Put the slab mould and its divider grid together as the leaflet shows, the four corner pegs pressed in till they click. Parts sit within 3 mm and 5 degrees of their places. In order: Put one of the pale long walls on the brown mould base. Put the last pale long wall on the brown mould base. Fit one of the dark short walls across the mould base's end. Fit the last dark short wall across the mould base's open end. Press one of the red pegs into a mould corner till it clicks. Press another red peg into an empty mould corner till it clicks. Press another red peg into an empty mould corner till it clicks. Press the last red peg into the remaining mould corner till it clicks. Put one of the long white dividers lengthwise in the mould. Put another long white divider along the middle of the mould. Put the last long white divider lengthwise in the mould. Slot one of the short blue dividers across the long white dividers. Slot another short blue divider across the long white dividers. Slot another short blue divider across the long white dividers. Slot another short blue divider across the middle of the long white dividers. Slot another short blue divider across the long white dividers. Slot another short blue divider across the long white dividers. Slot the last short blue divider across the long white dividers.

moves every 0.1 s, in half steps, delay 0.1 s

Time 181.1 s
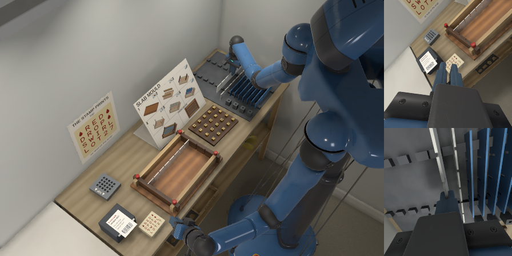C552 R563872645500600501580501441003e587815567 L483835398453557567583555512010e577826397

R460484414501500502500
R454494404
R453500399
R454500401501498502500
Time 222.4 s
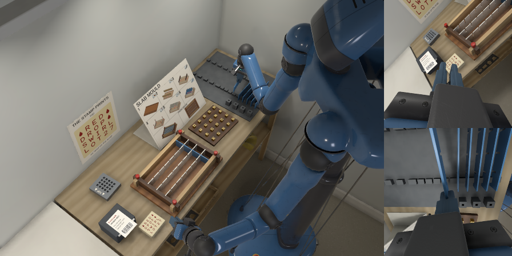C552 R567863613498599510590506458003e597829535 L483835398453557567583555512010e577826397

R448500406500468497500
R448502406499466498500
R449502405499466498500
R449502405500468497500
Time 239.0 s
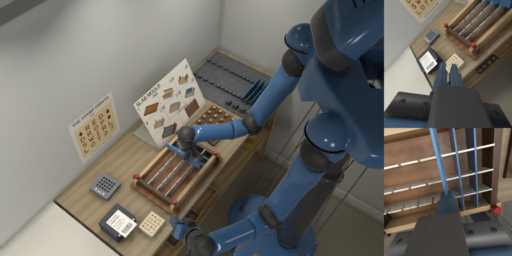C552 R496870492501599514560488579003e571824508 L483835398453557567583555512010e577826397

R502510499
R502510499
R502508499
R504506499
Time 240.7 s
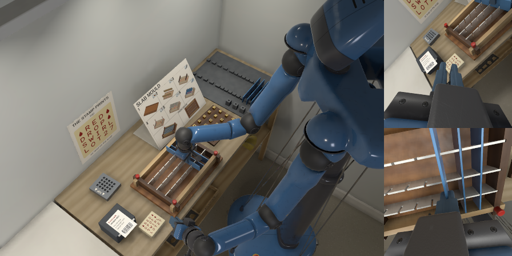C552 R497875491507599510558488580003e569823509 L483835398453557567583555512010e577826397

R500516500
R500514500
R500512500
R501510502
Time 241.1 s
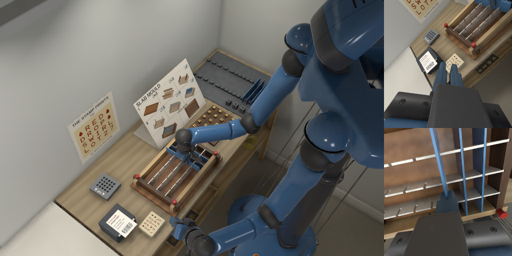C552 R497878491507599510558488580003e569823509 L483835398453557567583555512010e577826397

R500508500
hold
R499502498
R497502497
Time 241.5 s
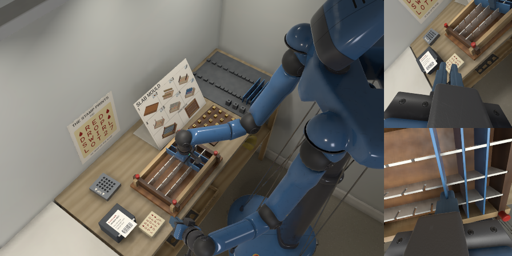C552 R497879491507599510558488580003e569823509 L483835398453557567583555512010e577826397

R497502497
R499504498494500505500
R499504498489500509500
R500504500486500508500
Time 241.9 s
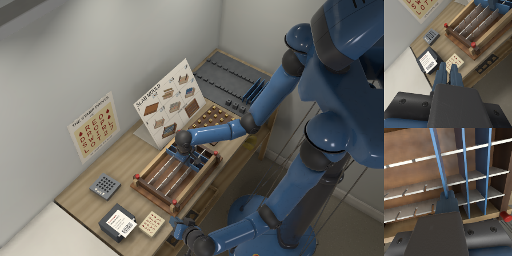C552 R496880491504600507559492580003e571824510 L483835398453557567583555512010e577826397

R500504500486498508500
R500502500492500506500
hold
hold
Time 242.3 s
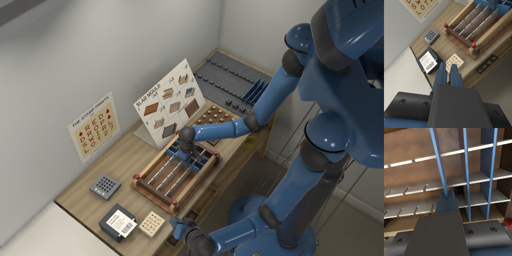C552 R496881491499600500559501581003e574825512 L483835398453557567583555512010e577826397

R500512500
R500524500
R500522500
R500512500
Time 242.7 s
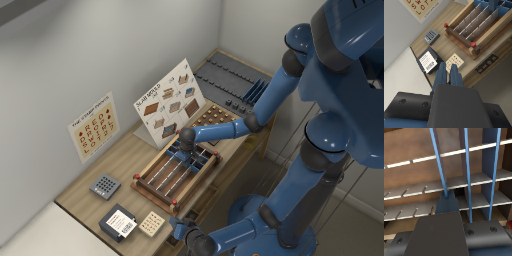C552 R496884491499600500559500581003e574825512 L483835398453557567583555512010e577826397

hold
hold
R500502500500500500513
hold
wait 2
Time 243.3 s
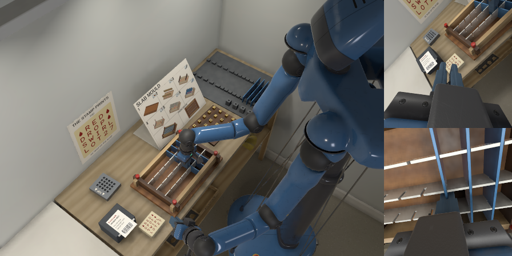C552 R496885491500600500559501581003e574825512 L483835398453557567583555512010e577826397

hold
hold
R502494499
R502474499
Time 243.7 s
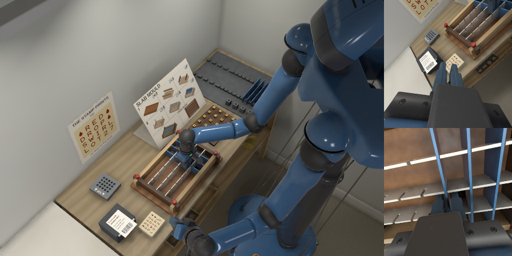C552 R496885491500600500559500581016e574825512 L483835398453557567583555512010e577826397

R503452503
R508440514500504500500
R518444526500510500500
R536464551500518500500
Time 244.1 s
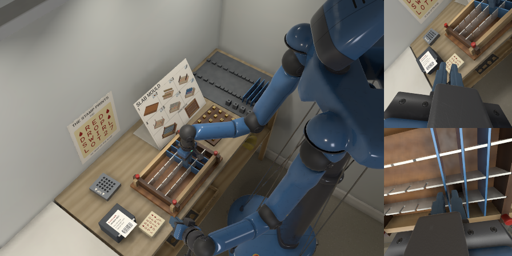C552 R498875493499600500561501579016e576826513 L483835398453557567583555512010e577826397

R553488576502526499500
R560500588502530499500
R561502589500532500500
R560502588500532500500
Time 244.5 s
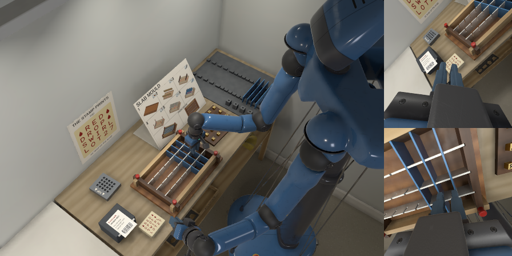C552 R509872509499600500576501566016e590829518 L483835398453557568583555512010e577826397

R560502588502530499500
R560502588502530499500
R559502586502532499500
R560502588502532499500
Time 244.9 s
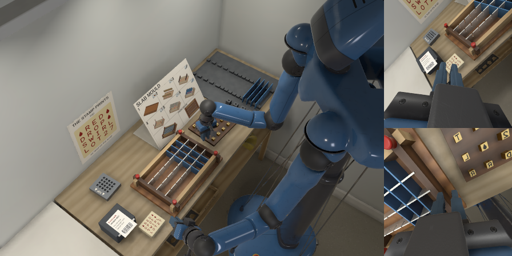C552 R523872528499600500589501546016e602830520 L483835398453557568583555512010e577826397

R561502589502530499500
R560502588502530499500
R560502588502532499500
R558502589502532499500
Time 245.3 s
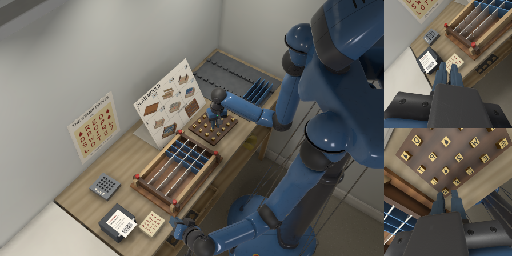C552 R535872545499600500596501526016e608830518 L483835398453557567583555512010e577826397

R558502589502530499500
R560502588502530499500
R561502589502532499500
R560500591502532499500
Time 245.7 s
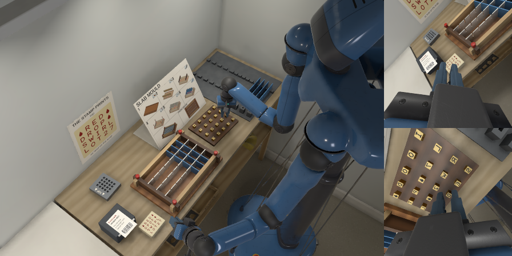C552 R548872564500600500600500503016e609830515 L483835398453557567583555512010e577826397

R560500591502530499500
R560502591502530499500
R560502591502532499500
R560502588502532499500
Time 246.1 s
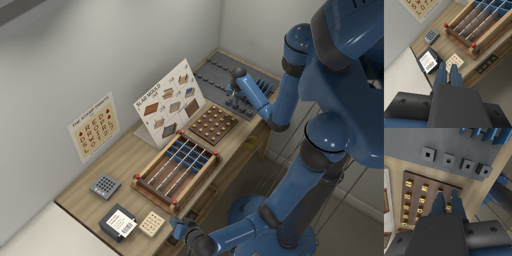C552 R562872584499600499598501479016e604830518 L483835398453557567583555512010e577826397

R560502588502530499500
R560502591502530499500
R558502589502530499500
R554504580502528499500
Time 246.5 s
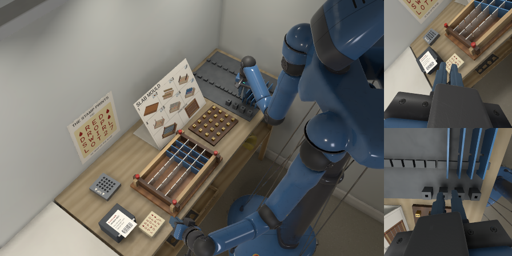C552 R577873605499600500589501454016e600829532 L483835398453557568583555512010e577826397

R545510566500524497500
R528516542500514497500
R513518520502506499500
R503512507
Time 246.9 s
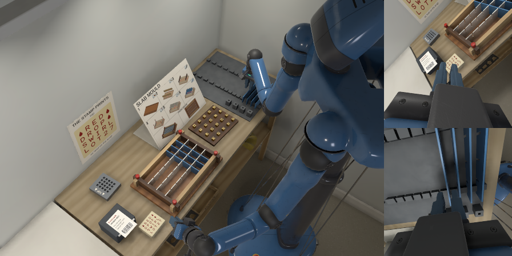C552 R585876617500600499581500442016e600828539 L483835398453557567583555512010e577826397

hold
hold
hold
R506514508
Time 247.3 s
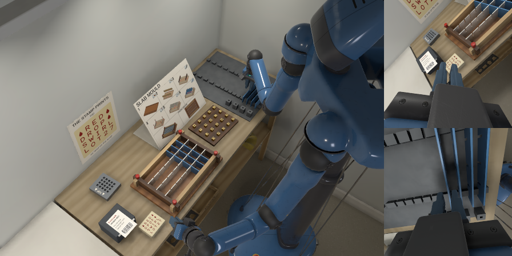C552 R586877617500600500581500441016e600828539 L483835398453557567583555512010e577826397

R513530516
R513542516
R509544511
R504536505
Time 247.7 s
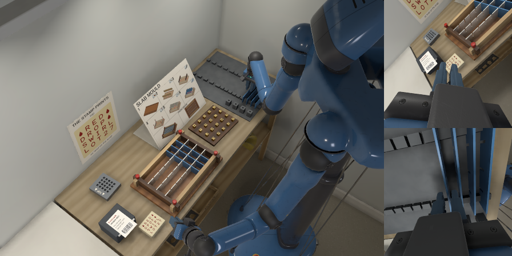C552 R588884620500600500581500441016e600828541 L483835398453557567583555512010e577826397

R501522502
R500510500
hold
hold
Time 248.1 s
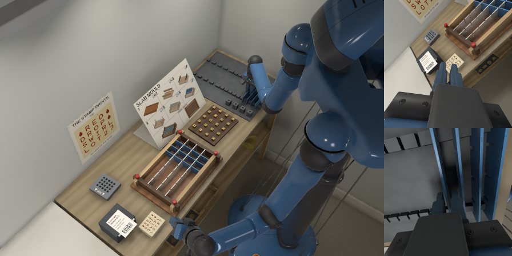C552 R588889620500600500581500441016e600827541 L483835398453557567583555512010e577826397

hold
hold
R500500500500500500484
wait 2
R500498500
hold
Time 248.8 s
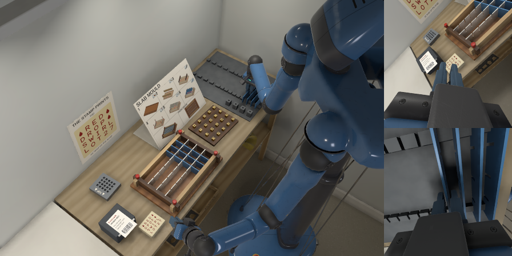C552 R588888620500600500581500441004e600827541 L483835398453557567583555512010e577826397

hold
R500488500
R500470500
R499444498503500500500
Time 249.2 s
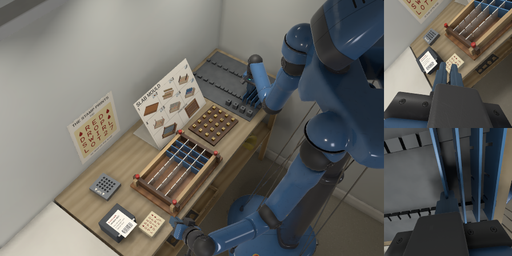C552 R588885620500600500581500441003e600827541 L483835398453557567583555512010e577826397

R497418497506500501500
R489410486508494501500
R475418466511488501500
R462440446511482501500
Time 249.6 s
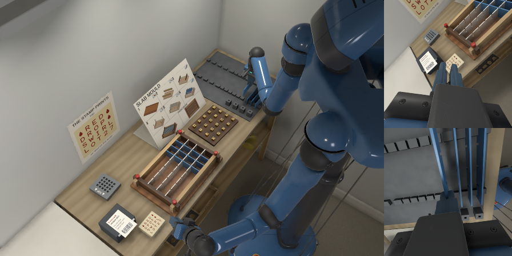C552 R586869618500600506583504444003e600828539 L483835398453557567583555512010e577826397

R450468428507476499500
R444488417502474499500
R440496412499472498500
R440500412499472498500
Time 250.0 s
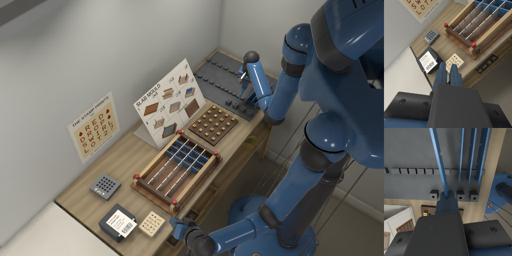C552 R573862600499599511592505462003e602830524 L483835398453557567583555512010e577826397

R441502414500472500500
R441502414500472500500
R440502412499472498500
R440502412499472498500
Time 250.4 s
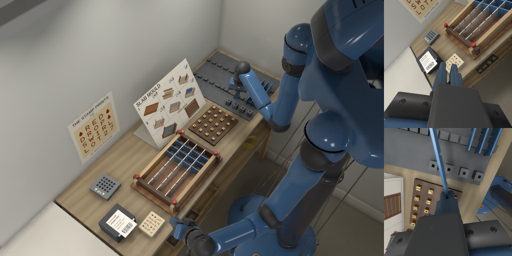C552 R561862583498599511598504480003e605830516 L483835398453557567583555512010e577826397

R440502412500470500500
R440502412498470501500
R440502412497472500500
R440502412499472498500
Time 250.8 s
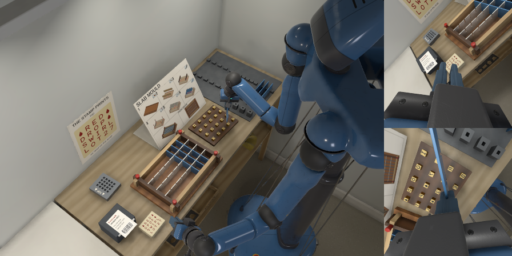C552 R546863562497599510600503504003e611830514 L483835398453557567583555512010e577826397

R440502412499472498500
R440502412497472500500
R440502412497472500500
R440502412500472500500
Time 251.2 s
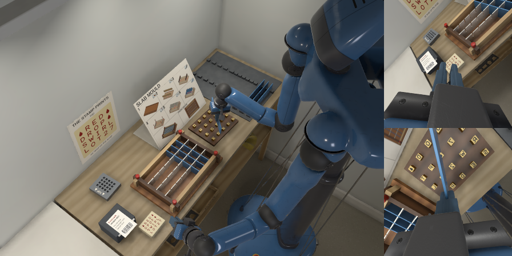C552 R532863543496599509597502525003e608830518 L483835398453557567583555512010e577826397

R440500412500472500500
R439500411499472498500
R440502412499472498500
R440502412500472500500
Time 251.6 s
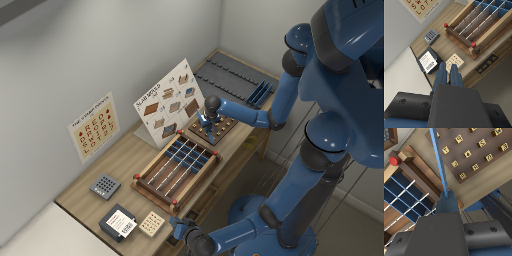C552 R519863524495599509589500545003e598830519 L483835398453557567583555512010e577826397

R440500412502472499500
R440498412502472499500
R438500414502472499500
R440500412502470499500
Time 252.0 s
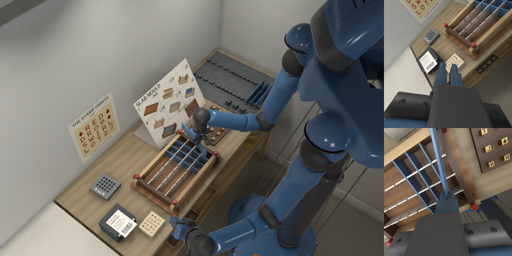C552 R505863505494599510578498563003e583828515 L483835398453557567583555512010e577826397

R440500412502472496500
R446508420504474492500
R455520431504478489500
R467526449504484489500
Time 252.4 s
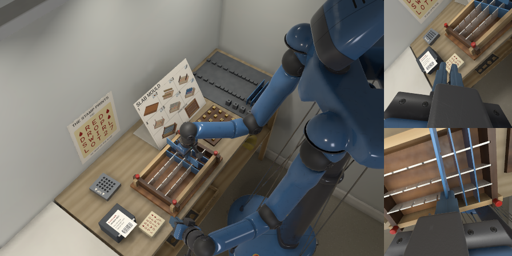C552 R493865487498599512564491577003e568822507 L483835398453557567583555512010e577826397

R482526471502490493500
R493520488500494497500
R499510496
R502504499
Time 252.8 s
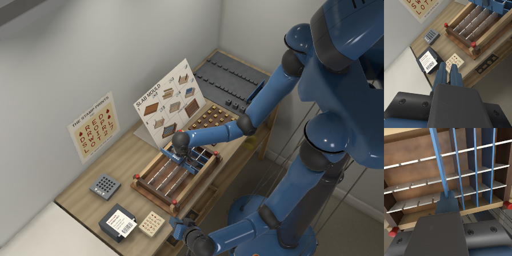C552 R491870483501599514559488580003e564820504 L483835398453557567583555512010e577826397

hold
hold
hold
R500504500
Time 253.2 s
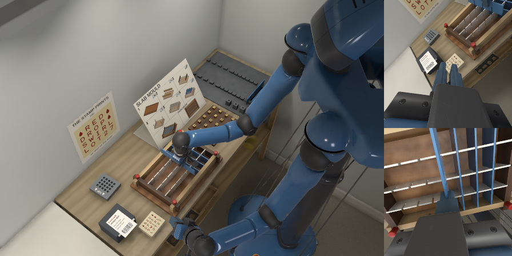C552 R491870483501599513559488580003e564820504 L483835398453557567583555512010e577826397

R500510500
R503510500
R503506500
R503504497
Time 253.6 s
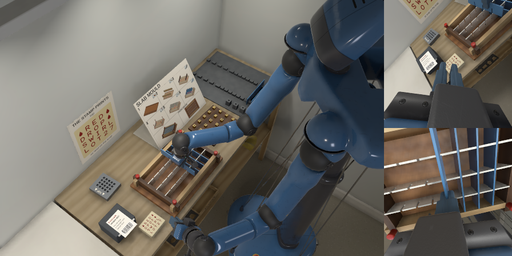C552 R491872483501599513559488580003e564820504 L483835398453557567583555512010e577826397

R503504497
R502504499499500498500
R500504500496500495500
R498504501496500495500
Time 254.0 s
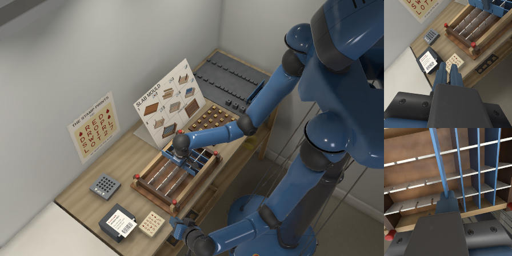C552 R491873483503599512559488580003e564820504 L483835398453557567583555512010e577826397

R498506501496500495500
R500506500496500495500
R500504500497500497500
R500502500
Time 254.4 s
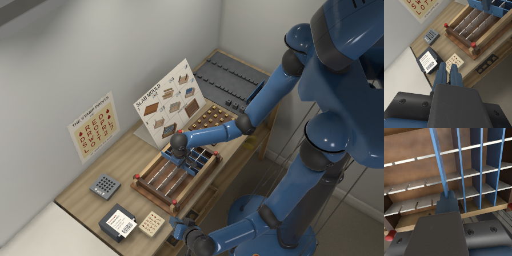C552 R491875483506599510559489580003e563819505 L483835398453557567583555512010e577826397

R500500500
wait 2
R500508500
R500516500
R500514500
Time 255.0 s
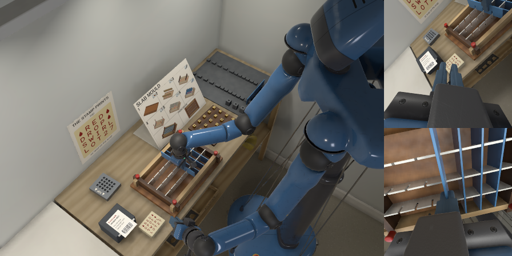C552 R491876483506599510559488580003e562819505 L483835398453557567583555512010e577826397

R500512500
R500510500
R500508500
R500504500
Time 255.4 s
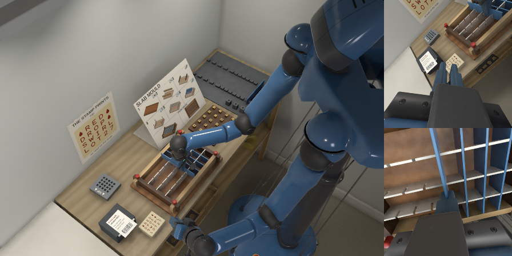C552 R491879483506599510559488580003e562819505 L483835398453557567583555512010e577826397

R499502498
R497502497
R497502497
R499502498494498502500
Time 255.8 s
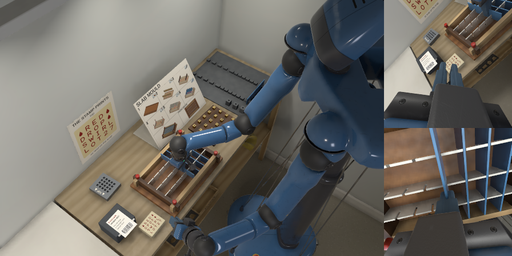C552 R491880483506599510559488580003e562819504 L483835398453557567583555512010e577826397

R499504498488498507500
R499506498488500510500
R500504500488500510500
hold
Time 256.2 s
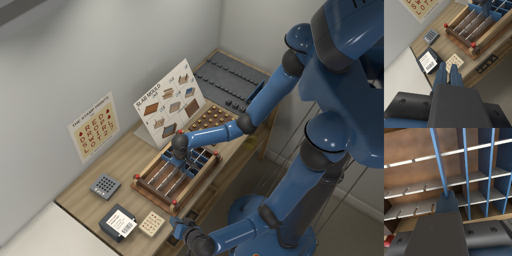C552 R491881483501600502559497581003e566822507 L483835398453557567583555512010e577826397

hold
hold
R500514500
R500526500
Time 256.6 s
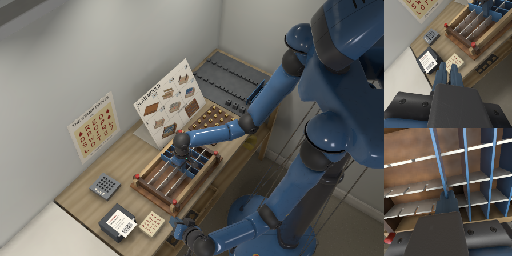C552 R491881483500600500559500581003e567822507 L483835398453557567583555512010e577826397

R500522500
R500510500
hold
hold
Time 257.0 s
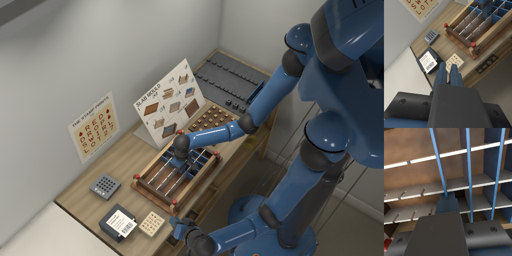C552 R491885483500600500559500581003e567822507 L483835398453557567583555512010e577826397

R500502500500500500513
hold
hold
hold
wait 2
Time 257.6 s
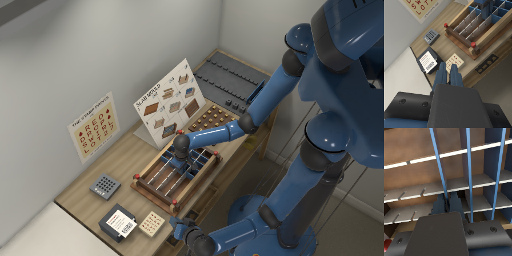C552 R490885483500600500559500581016e567822507 L483835398453557567583555512010e577826397

R502494499
R503474500
R503452503
R507442512500504500500
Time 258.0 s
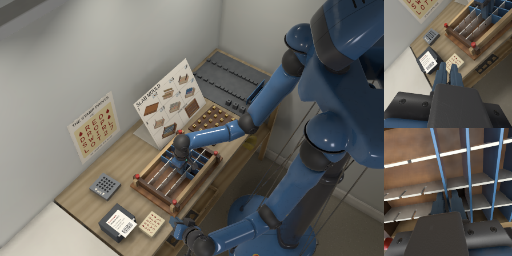C552 R491881483500600500559500581016e567822508 L483835398453557567583555512010e577826397

R517442525500508500500
R537464550500516500500
R556488573500524500500
R565498584499528498500
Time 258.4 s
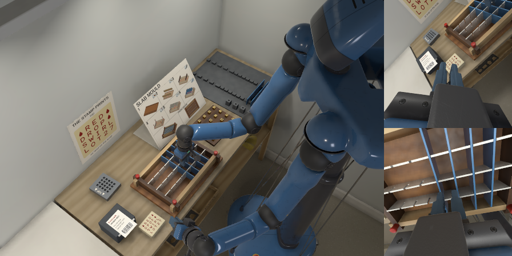C552 R497872491499600500566501575016e576826512 L483835398453557568583555512010e577826397

R563500585500530497500
R563502585502530499500
R563504585502530499500
R563504582502528499500
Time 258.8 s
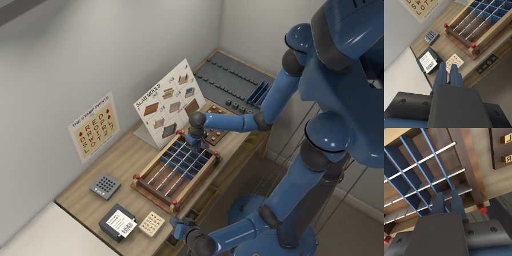C552 R509871507499600500580501560016e587829517 L483835398453557567583555512010e577826397

R563502582500528500500
R563502585500530500500
R563502585502530499500
R563502585502528499500
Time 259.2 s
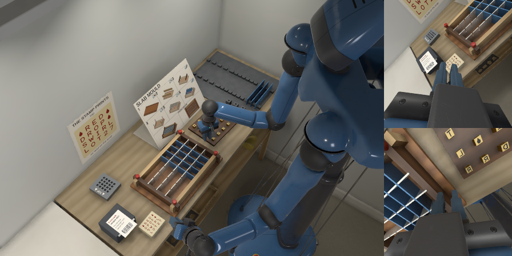C552 R525872528499600499592501539016e605830519 L483835398453557568583555512010e577826397

R563502585502528499500
R563502585502530499500
R563502585502530499500
R563502585503528500500
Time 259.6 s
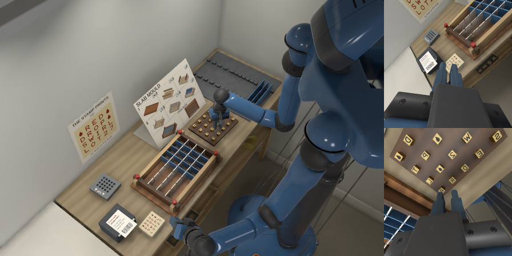C552 R540872546499600499598501517016e612830515 L483835398453557567583555512010e577826397

R563502585503528500500
R563502585502530499500
R563502585502530499500
R562502586503528497500
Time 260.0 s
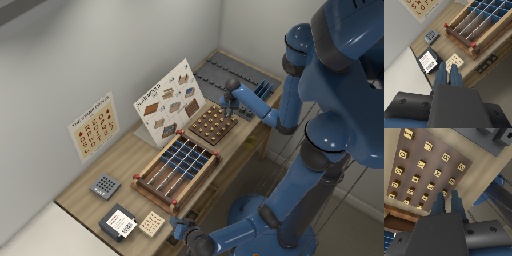C552 R554872564499600499600501495016e611830511 L483835398453557567583555512010e577826397

R562502586503528497500
R563500585500530497500
R564500587500530497500
R564502587502528499500
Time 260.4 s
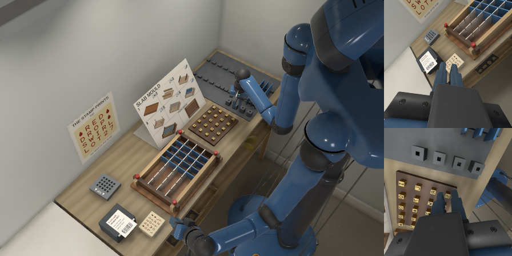C552 R568872583499600500596500473016e605830516 L483835398453557567583555512010e577826397

R564502587502528499500
R563502588502528499500
R560502585502528499500
R556506576502526499500
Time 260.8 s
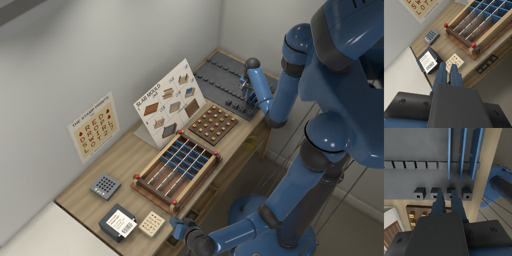C552 R582873601499600500588501453016e601830527 L483835398453557567583555512010e577826397

R547510562502522499500
R530516540502514499500
R512518518502506499500
R505510506
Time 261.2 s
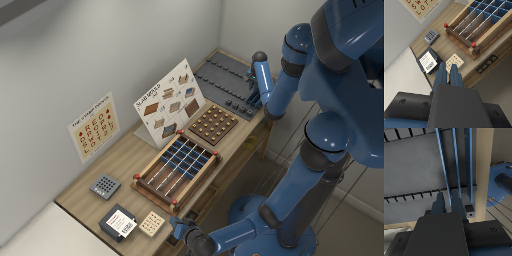C552 R591876613500600500581500441016e601829534 L483835398453557567583555512010e577826397

R501502502
hold
hold
R508516509
